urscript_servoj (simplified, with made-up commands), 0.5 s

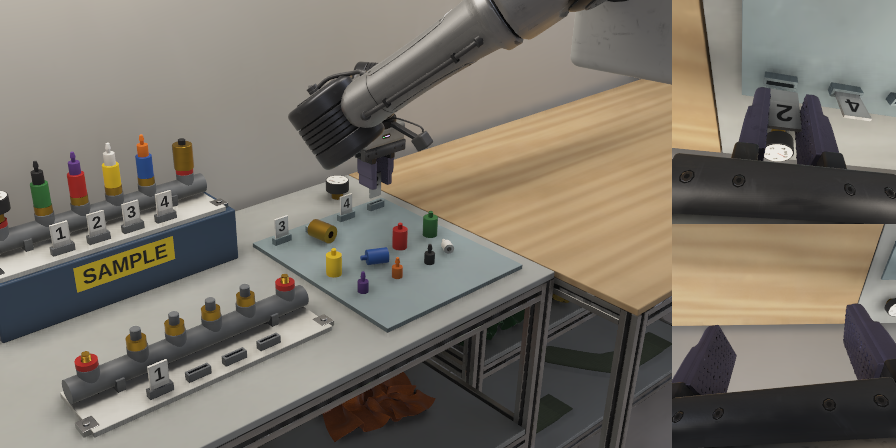R joints 72 52 -78 132 80 -95 78, 380 -203 1057, 0 0 -100, 0 100 0, 94. L joints 49 22 -77 89 52 -86 55, 475 61 830, 0 0 -100, 17 99 0, 25. Torso joints 420. Base. Camera -408 1152 1428, 60 -67 -44, -75 -66 -1
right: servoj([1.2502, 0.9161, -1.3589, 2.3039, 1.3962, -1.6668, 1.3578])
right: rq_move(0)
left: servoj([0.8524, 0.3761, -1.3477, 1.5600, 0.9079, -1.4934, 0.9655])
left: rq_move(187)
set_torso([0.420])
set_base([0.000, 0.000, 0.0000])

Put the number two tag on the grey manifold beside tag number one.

left: servoj([0.8704, 0.6720, -1.2995, 1.8675, 1.0048, -1.5467, 0.9612])
left: rq_move(255)
set_base([0.000, 0.000, 0.0001])
